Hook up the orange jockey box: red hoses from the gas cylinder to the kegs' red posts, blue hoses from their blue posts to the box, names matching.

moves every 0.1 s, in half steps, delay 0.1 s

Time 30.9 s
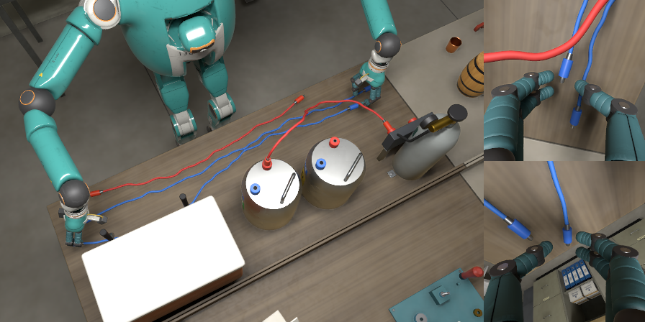C568 R381817326474594480497478402030t500476645i512523647m488523646e361760403 L603818440488598484442506581027t500522645i512479647m488479646e589749521

L498526495502506496500t500499500i500501500m500501500
L496534494t500497499i500502499m500502499
L496534494501502498500t500494498i500504499m500504499e498510490
L497528496t500492498i500506499m500506499e500506491
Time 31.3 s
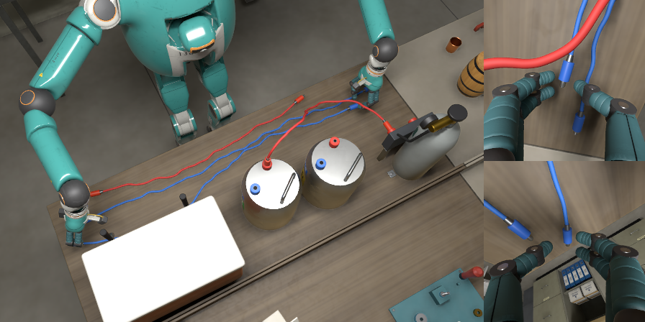C568 R381817325474594480497478402030t500476645i512523647m488523646e361760403 L603824439489598485444506583023t500520645i512480646m488480646e589752519

L496518498i500505499
L487510514504494495500t500505502i500497501m500497501
L477500529507486490500
L472500540508482488500t500507502
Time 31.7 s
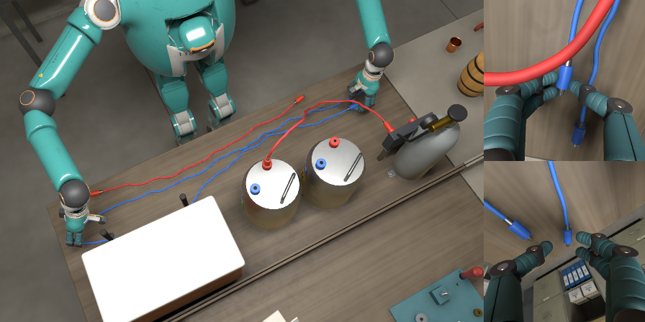C568 R381817325474594480497478402030t500476645i512523647m488523646e360760403 L601827441492599487442506581017t500517644i512483646m488483646e589751521

L469502543510480487500m500498501
L472502540511482490500
L477500531509484491500
L488500516
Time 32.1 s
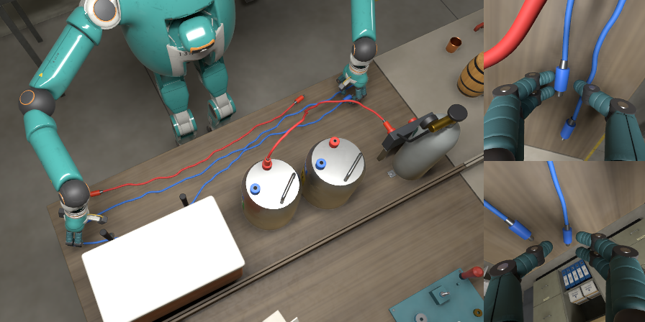C568 R381817325474594480497478402030t500476645i512523647m488523646e360760403 L595827450502600494432506573024t500521645i512480646m488480647e589747526

L496500505
hold
L500500500
R499502497t500503500i500497500m500497500 L498500499501500498500
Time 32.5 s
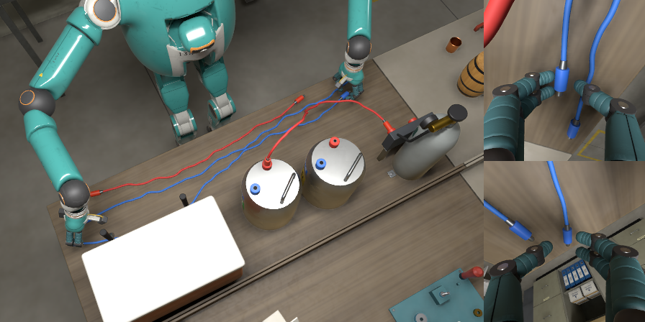C568 R381817325474594480497478402030t500476645i512523647m488523646e360760403 L594827451504600495430506571024t500521645i512480646m488480647e589747526

R495516487507500499500t500504499i500496499m500497499 L494498493504502495500
R491530478516498499500t500503500i500497500m500498500 L489496486508506493500
R491542478516498499500t500505499i500496499m500496499 L489500481509508491500
R490546484511498501500t500500501i500500501m500500501 L491502482507508490500
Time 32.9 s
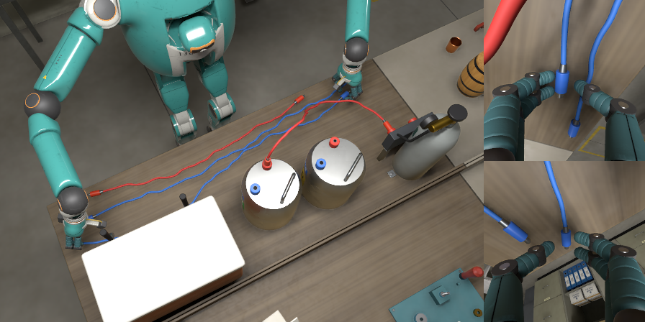C568 R380822323474596487498486401024t500479645i512520646m488520646e369762400 L592826449508600499432506573025t500522645i512480646m488480647e589749522

R490538493506498501500i500501500 L492502489503506493500t500499500
R493524497 L495502496502504496500
R496510498t500499500
hold
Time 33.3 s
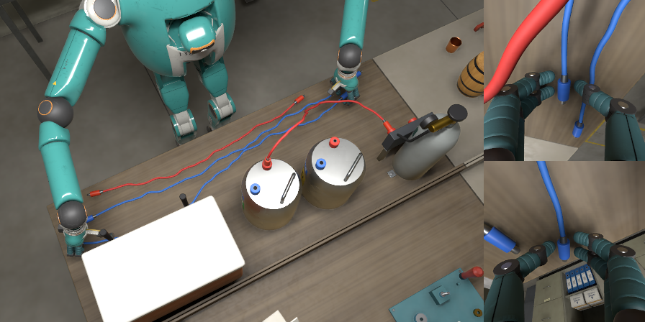C568 R378829321474596491498490400024t500479646i512520647m488520647e373764398 L591827447512599501436507576024t500521645i512480646m488480647e589750519

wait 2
Rt500504500i500495500m500494499 L501502498t500495500i500504500m500505500
R498502499 L501502498501498498500
Rt500504500m500494500 Lt500495500i500504500m500505500
R498502499t500504500i500495500m500495500 Lt500495500i500505500m500506500
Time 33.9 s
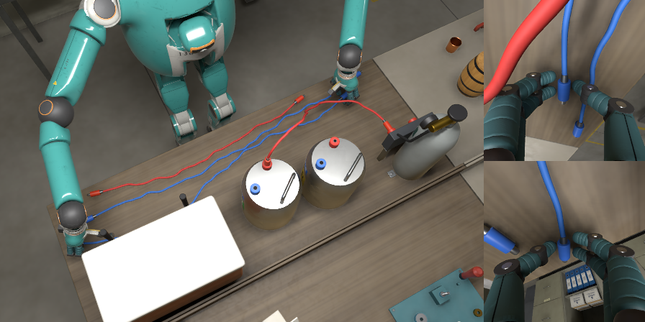C568 R378829321474596491499490400017t500482645i512517647m488516646e373764398 L591827447513599502435507576017t500517645i512483646m488483647e589750519

Rt500504500i500495500m500496500 Lt500495500m500506500
Rt500499500i500495500m500499500 Lt500501500i500505500m500501499
Ri500495500 Lt500501500i500505500m500500499
Rt500501500i500499500m500499500 Li500505500
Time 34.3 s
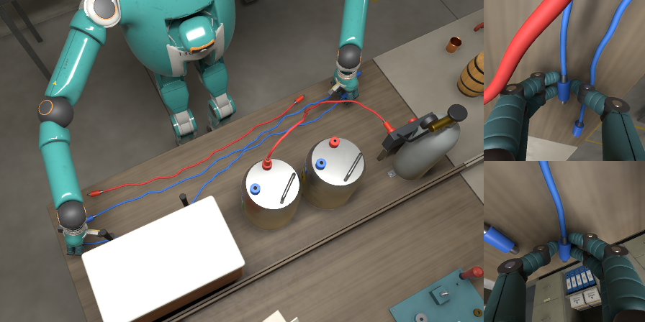C568 R377829321474596491499490401013t500484645i512512647m488514647e373764398 L591827447513599502435507576013t500516646i512487647m488485647e589750519

Rt500510497i500494497m500492497 Lt500495498i500502499m500505498
Rt500520492i500488494m500485494 Lt500485494i500508496m500512496
Rt500525487i500482491m500480491 Lt500477489i500515493m500519493
Ri500482491 Lt500475487i500518491m500520491
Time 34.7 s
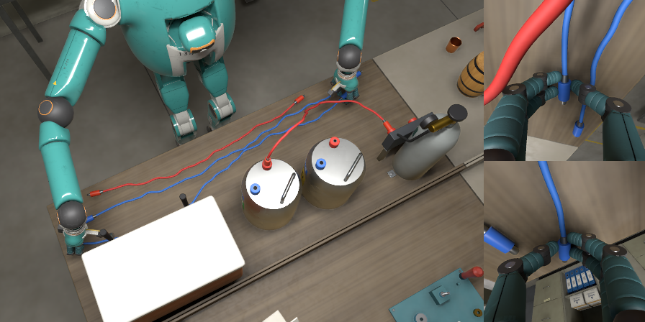C568 R377829321474596491499490401009t500486645i512511646m488513646e372764398 L591827447513599502435507576010t500515645i512489646m488486646e589750519

hold
R500500500
R500498500 L497498501
R504488502497494496500 L491482514
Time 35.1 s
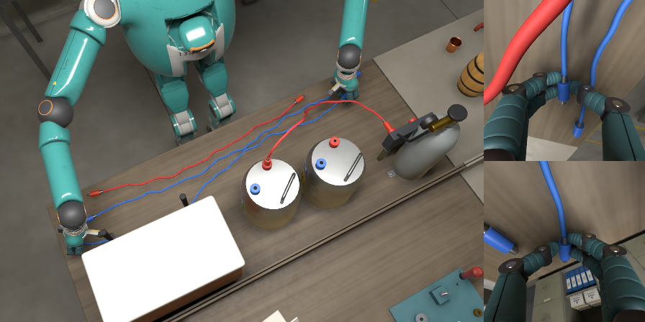C568 R377829321474596491499490401008t500487644i512511646m488513646e372764399 L591827447513599502435507576009t500514645i512489646m488486646e589750519

R508478506494486493500 L481462531
R512470512492478489500 L458452547
R516466518493474488500 L440452552497498501500
R519468526492472485500e437478530 L440456534490492502500
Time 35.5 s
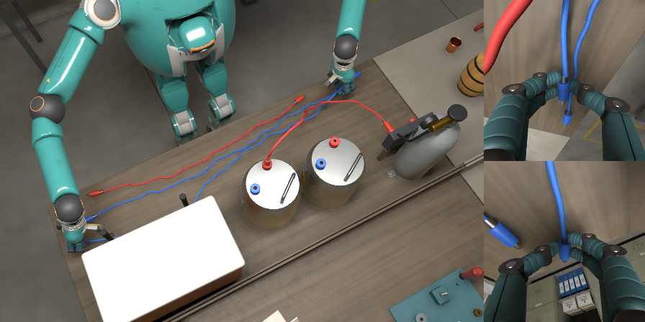C568 R380824323482597483510485402008t500487644i512511646m488513646e362762403 L584819455513599501435508576009t500514645i512489646m488486646e589742528

R523470531492472485500 L448464511483486503500
R527474537492472485500 L453468496477482502500
R530478539492472485500 L458470491472480502500
R530480540492472485500 L458470485470478503500
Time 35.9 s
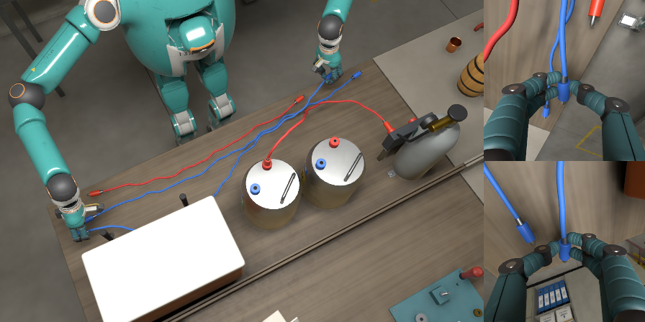C568 R385817330497597474528476407008t500487644i512511646m488513646e349757411 L573810457513598488427518566009t500514645i512489646m488486646e588737535

R532482544492472485500 L457468478470478503500
R534488545491470487500 L454466472471480502500
R539490545493470486500 L448462465469478501500e501496487
R541492544493472486500 L446460459468478503500
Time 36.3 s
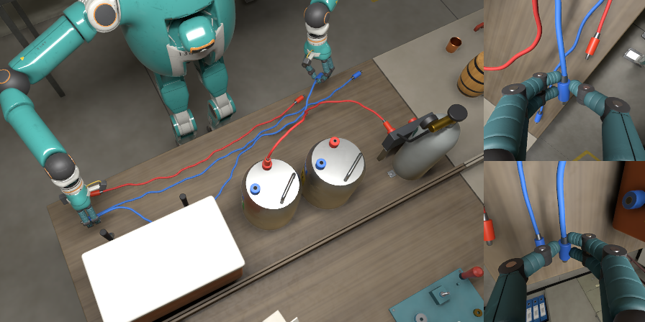C568 R393813339514594468545466417008t500487644i512511646m488513646e340753419 L563803451515593468417530547009t500514645i512489646m488486646e588735535

R540494543492474485500 L446460455471480502500
R533496533493478488500 L455466459477484502500
R527498524495482491500 L465474466481488502500
R524498520497486492500 L469478468485490499500e503572451
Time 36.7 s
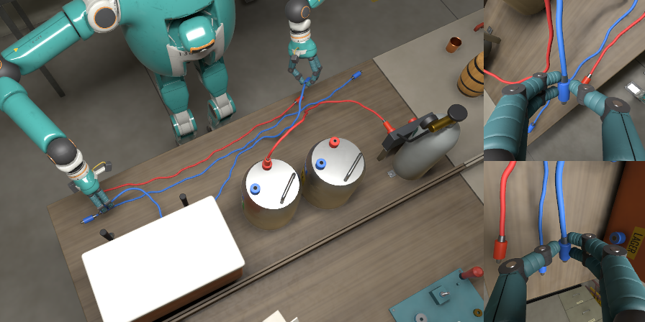C568 R401812347529590467555456429008t500487644i512511646m488513646e336751424 L553794442519585452411536528009t500514645i512489646m488486646e589739527

R524500520497486492500 L467478467487490500500e492644437
R529500523495482491500 L463474461484488501500e474664419
R535498525494480490500 L459466452478484501500e464612403
R538504527494478489500 L454464443476482500500e463550394
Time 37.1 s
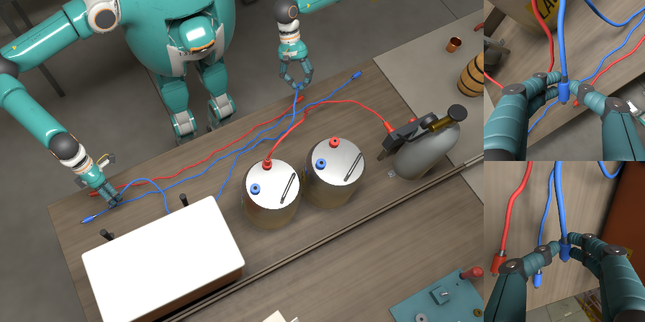C568 R407811352538587468560450438008t500487644i512511646m488513646e334751426 L545788434523579444409538516009t500514645i512489646m488486646e585767510

R547504527492474485500 L446458432473480501500e467500387
R552502526492472485500 L443454424473480501500e461482386
R552504525491472487500 L444456423473482501500e449490392
R553504518492472485500 L444458421473482501500e441494399
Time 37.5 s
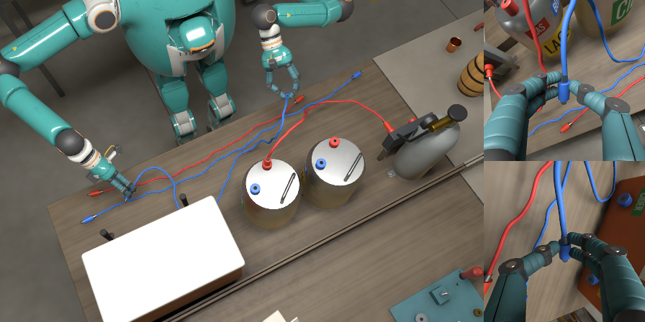C568 R418811358553580471565440454008t500487644i512511646m488513646e334756427 L533778418532567433408538494009t500514645i512489646m488486646e576766485

R554506517492472485500 L446460417473482501500e436492406
R552504511490472484500 L450458414473482501500e434488414
R550506506492472485500 L453462416473482501500e434486425
R549504503492472485500 L454462414472482502500e429490434
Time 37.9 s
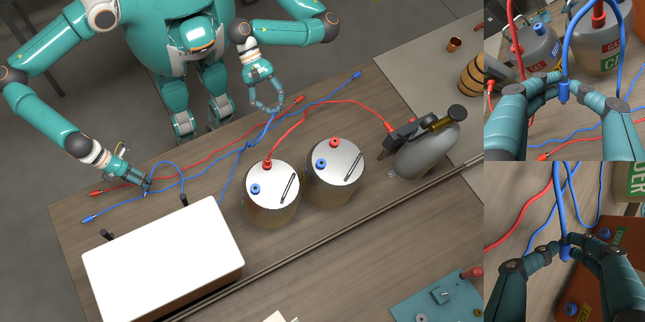C568 R430813362567571479566430473008t500487644i512511646m488513646e338766425 L522769400542554427410534473009t500514645i512489646m488486646e561764465

R548506501491472487500 L457462409471482502500e423492442
R547508498491472487500 L458468405471482500500e424488446
R544506492490472484500 L465470406471480502500e425482452
R540508490490472484500 L470474404469480501500e422492459
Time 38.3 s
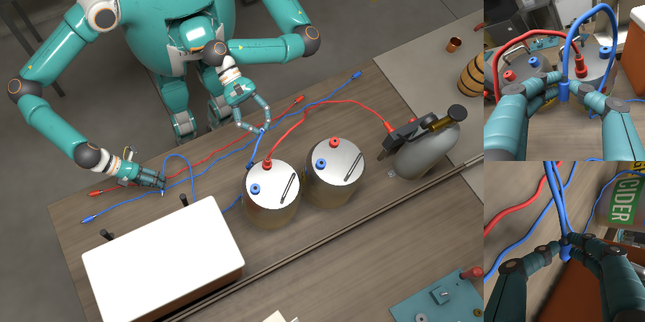C568 R441814362577563490562422492008t500487644i512511646m488513646e346777421 L513761380553538425415526453009t500514645i512489646m488486646e544761453

R537506487489472486500 L474478404469480501500e412514467
R531506486491474487500 L483486410468480503500e405528475
R526506483491474487500 L493494415468480503500e407526483
R519504483491476487500 L502500426471482502500e415516489
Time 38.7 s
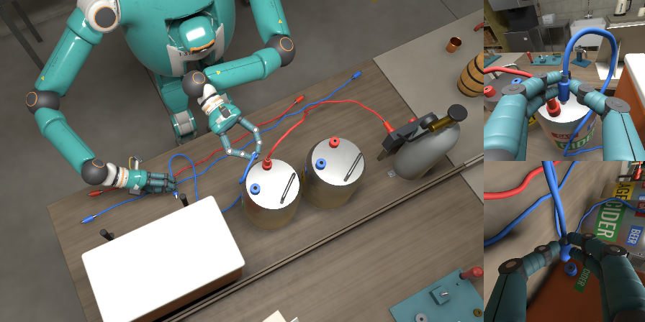C568 R449815359585553503553416510008t500487644i512511646m488513646e356785417 L508756359566522428425511435009t500514645i512489646m488486646e523764447

R513504486494480490500 L509506443476486500500e432510494
R509504491494484493500 L512508461482490500500e453506498
L508506484491496500500
hold
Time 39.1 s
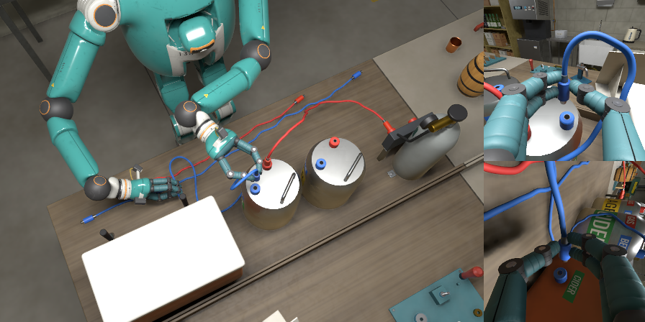C568 R452816357587547513544413521008t500487644i512511646m488513646e363787414 L509757348573511433432500426009t500514644i512489646m488486646e512765446

hold
hold
hold
hold
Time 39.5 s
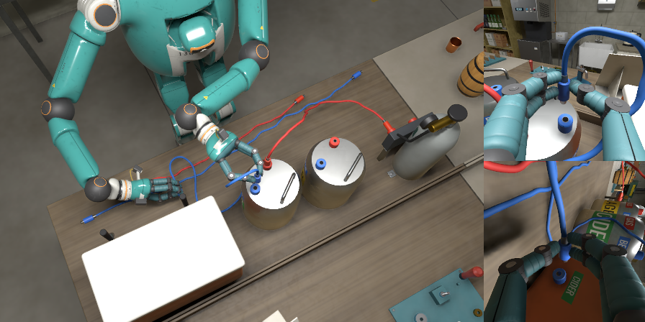C568 R452816357587547513544413521008t500487644i512511646m488513646e363787414 L509757348573511432432500427009t500514644i512489646m488486646e512766446

L503502499
hold
hold
hold
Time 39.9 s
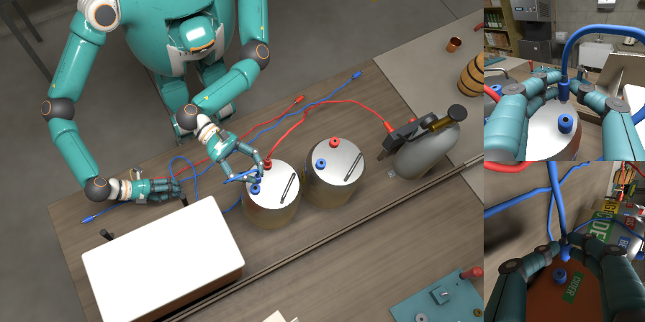C568 R452816357587547512544413521008t500487644i512511646m488513646e363787414 L510758348573511432432500427009t500514644i512489646m488486646e512766446

hold
hold
hold
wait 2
R506504487 L496508500
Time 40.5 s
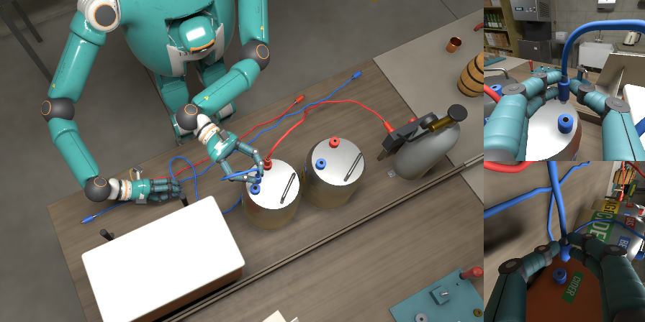C568 R452816357587547512544413521008t500487644i512511646m488513646e363787414 L510758348573511432432500427009t500514644i512489646m488486646e512766446

R511510476498500499500 L494518499499498497500e485514504
R513514473496500498500 L493522497e480518504
R512512475497500496500 L493522497501500498500e485516504
R512510475497500496500 L495520497499500497500
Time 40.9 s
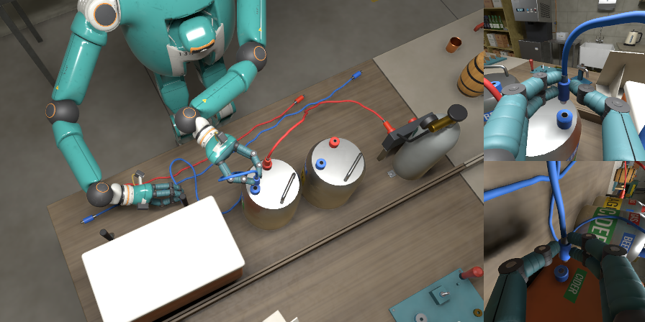C568 R455818352588547512543413522008t500487644i512511646m488513646e369788411 L509762348574510433433501426009t500514644i512489646m488486646e509769446

R513508473495500497500 L496518500499500497500
R511506476 L498518499501500498500
R509504480 L500516500
R507500486 L500514500
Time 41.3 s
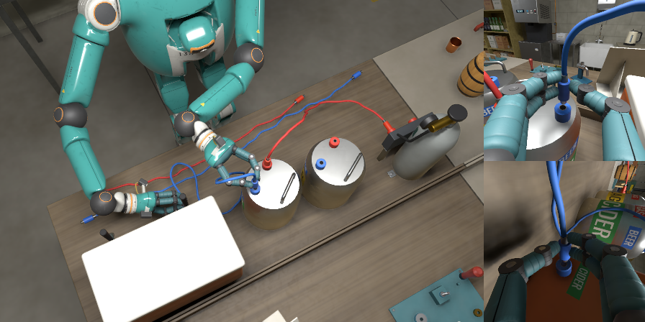C568 R457820347588546511542413525008t500487644i512511646m488513646e375787408 L508766347574508433433502426009t500514644i512489646m488486646e508771447

R505500489 L500512500
R505500489 L498510499
R505500489 L498510499
R504498491500502500500 L500508500
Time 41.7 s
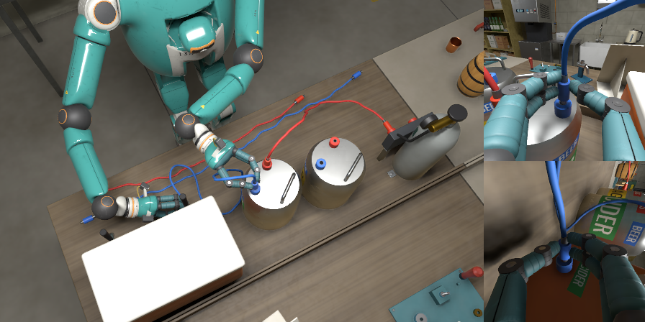C568 R458820345588546512542413525008t500487644i512511646m488513646e378786406 L508768347574508433433502426009t500514644i512489646m488486646e507771447

hold
hold
hold
hold
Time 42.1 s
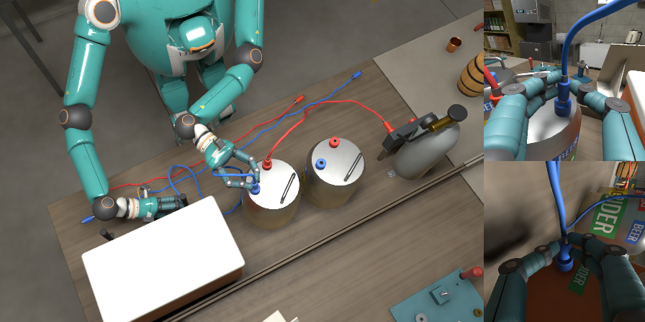C568 R458820344588546511543413524008t500487644i512511646m488513646e378786406 L508768348574508433433502426009t500513644i512489646m488486646e508772448

hold
R502498492498502499500 L501510498
R503498488 L504514497504498502500
R504498486498504499500 L504516495
R506498483 L504516495503500504500
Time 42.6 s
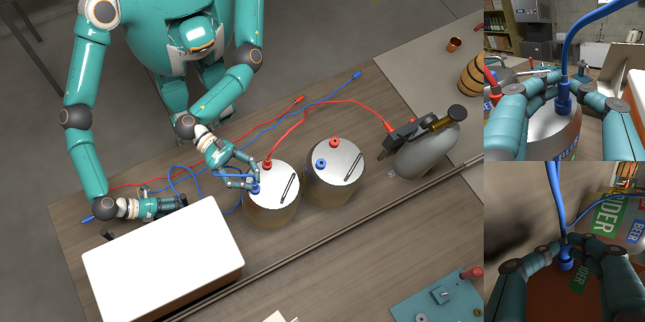C568 R458820344588546511543413524008t500487644i512511646m488512646e378786406 L508769347574508433433503426009t500513644i512489646m488486646e507771448

R507500481498504499500 L504520495505500504500
R508498479499506497500 L507524494
R507498475 L508528493505498504500
R508498473496506498500 L508530493
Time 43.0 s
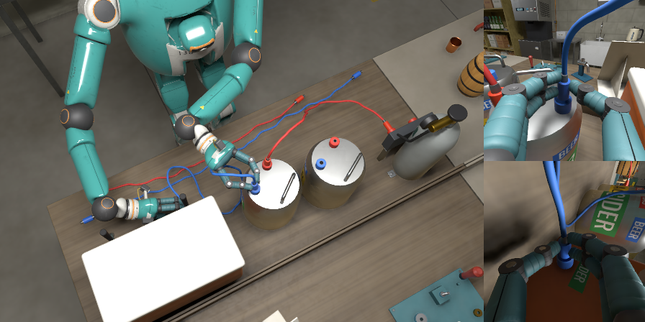C568 R458820343589545510542412524007t500487644i512511646m488512646e380786405 L508770347574509433433503426009t500513644i512489646m488486646e506771448

R507498475
L505524494
hold
hold
R502498490 L502510496
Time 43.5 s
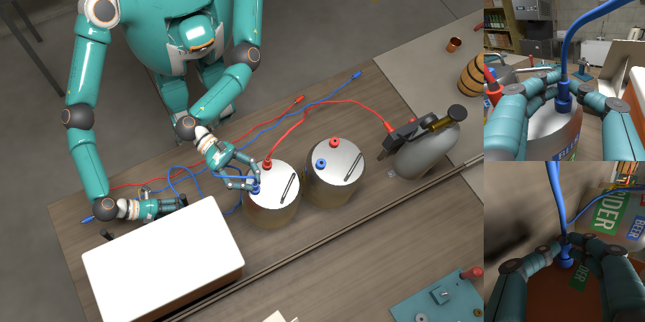C568 R459820342589545509542413524007t500487644i512512646m488512646e380786405 L508771347574510434433502426009t500513644i512489646m488486646e506771448

R499500502 L500498500
R499500502500502500500 L500498500504500502500
L500498500
hold
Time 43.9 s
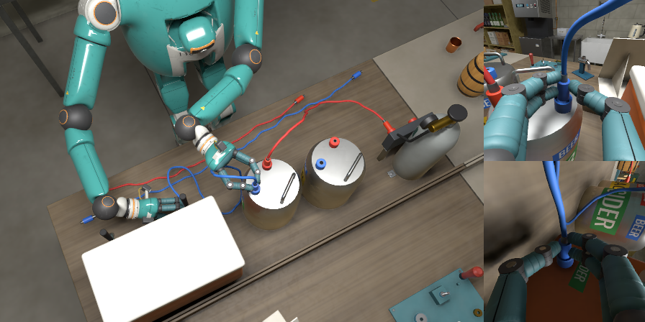C568 R459820343589545507542413524007t500487644i512511646m488512646e377787407 L508770347574512434433503426009t500513644i512489646m488486646e507772447

hold
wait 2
L499498502
hold
L497496501
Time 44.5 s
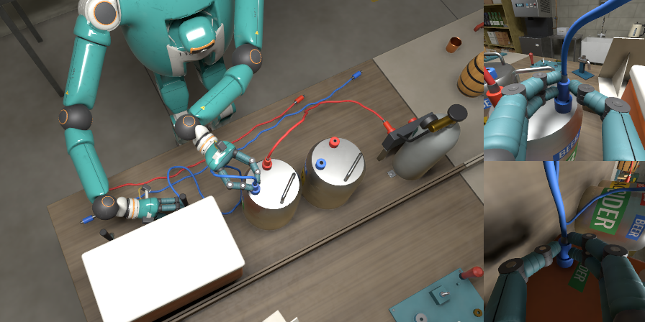C568 R459820343589545507542413524007t500487644i512511646m488512646e377787407 L508770347574512434433503426009t500513644i512489646m488486646e507772447

hold
hold
Le503492499
L499498502e507484494
Le510482494
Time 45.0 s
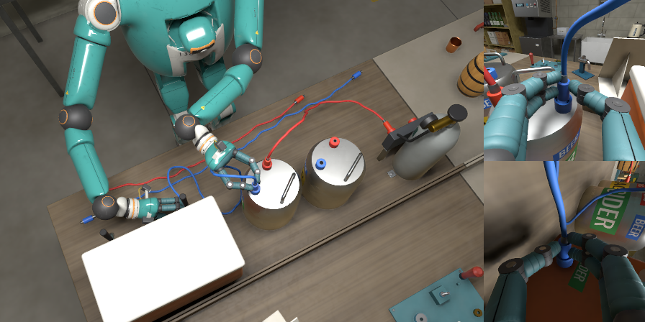C568 R459820343589545507542413524007t500487644i512511646m488512646e377787407 L508770347574512434433503426009t500513644i512489646m488486646e508770447

Rt500520490i500483492m500483492 L499502502t500479489i500517492m500519492
R501502498t500510495i500492496m500492496 L499504502t500489495i500508496m500510496
R500502496t500496500i500505499m500505499 L499506502t500503500i500495500m500498499
R499500497t500489502i500511501m500511501 L497506501t500510501i500489500m500492500
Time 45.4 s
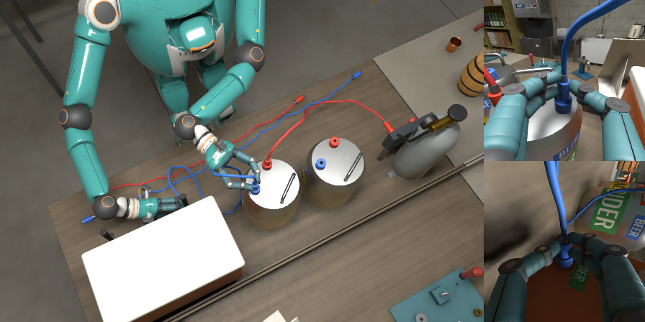C568 R459820343589545507542413524008t500487644i512512646m488512646e378787407 L508770347574512434433503426010t500514644i512488646m488485647e508769447

R491496496t500488502i500512501m500512501 L489506508t500511501i500488500m500491500
R470488497i500510501m500509501 L476502522t500510501i500491501m500492501e493520506
R461484499501502503500t500497500i500504500m500504500 L469498529504502500500t500504500m500496500e493528510
R464484505502506505500 L474496527511506501500i500499500m500499500
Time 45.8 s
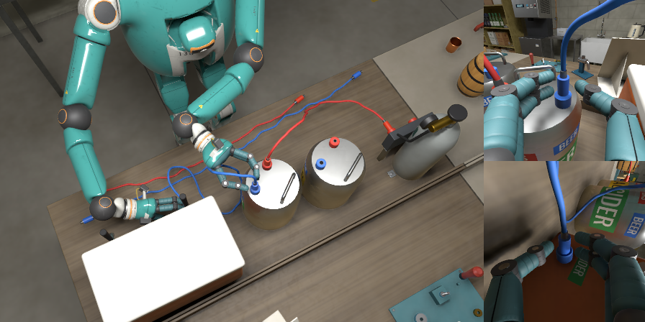C568 R455818342589545507543413524031t500475646i512523646m488523647e374785407 L504770350574512434433503426031t500525645i512477646m488477647e507772448

R470488508505512509500i500499500 L485494526516512499500t500499500
R467488509506516511500m500499500e443484517 L492494536523516498500e548512505
R464486512506518511500 L498496547529518498500e557512507
R458486514507520514500 L505496555532520497500e556516513
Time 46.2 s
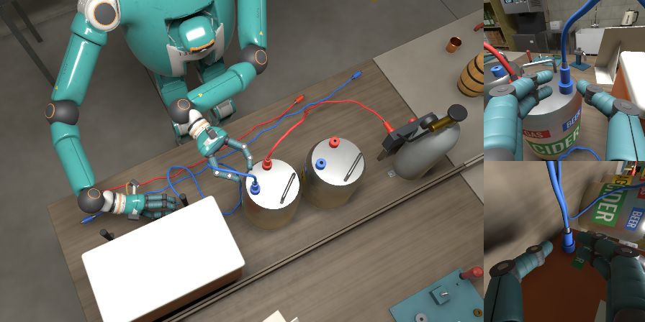C568 R447815343586552500551415516030t500476645i512523646m488523646e362782411 L501769358567522429426514435031t500524645i512477646m488476647e516776449

R455486512507520514500 L513498561530520497500e556518517
R454486514507520514500 L522500566529520498500e559518521
R454490514507522514500 L529506569529520498500e560518524
R454490514507522514500 L538506575529520498500e562516529
